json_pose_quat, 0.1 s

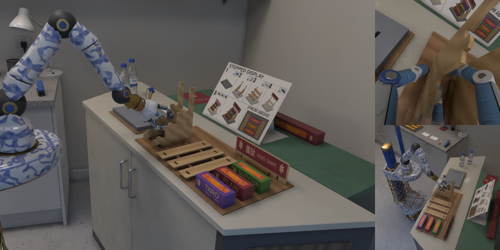R 647 -111 86, 82 -2 -57, -1 -100 1, 38, tips 0 -27 147, 23 13 146, -23 13 146. Base. Camera -105 -1319 675, 54 75 -39, 83 -56 6
{"arm": {"position": [0.647, -0.111, 0.086], "rotation": [0.008, 0.886, -0.004, 0.463], "gripper": 0.038, "thumb": [0.000, -0.027, 0.147], "index": [0.023, 0.013, 0.146], "middle": [-0.023, 0.013, 0.146]}, "base": [0.000, 0.000, 0.000]}

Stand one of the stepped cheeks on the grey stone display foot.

{"arm": {"position": [0.647, -0.111, 0.085], "thumb": [0.000, -0.027, 0.146], "index": [0.023, 0.014, 0.146], "middle": [-0.023, 0.014, 0.146]}}
